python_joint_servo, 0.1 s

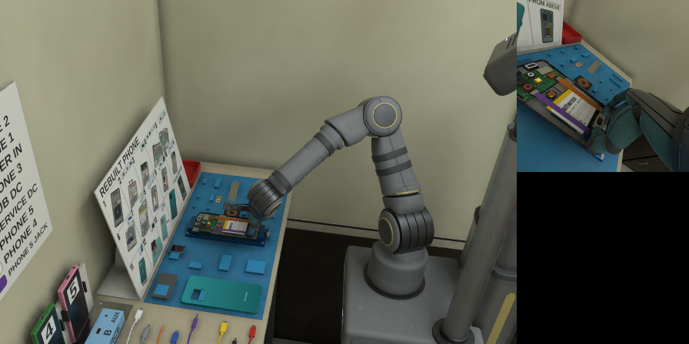R joints 64 32 82 123 109 -80 -32, 422 -54 29, 18 1 -98, -4 -100 -2, 15, tips 15 20 91, 15 57 92, 5 38 53. Torso joints 416. Base. Camera 265 979 928, 12 -81 -57, -99 -16 3
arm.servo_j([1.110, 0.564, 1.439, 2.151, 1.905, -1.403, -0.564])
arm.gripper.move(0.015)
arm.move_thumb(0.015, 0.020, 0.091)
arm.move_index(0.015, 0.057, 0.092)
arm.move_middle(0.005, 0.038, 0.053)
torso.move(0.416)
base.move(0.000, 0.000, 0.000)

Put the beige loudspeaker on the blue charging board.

arm.servo_j([1.105, 0.566, 1.434, 2.153, 1.903, -1.402, -0.561])
arm.gripper.move(0.000)
arm.move_thumb(0.015, 0.024, 0.090)
arm.move_index(0.015, 0.052, 0.090)
arm.move_middle(0.005, 0.037, 0.053)
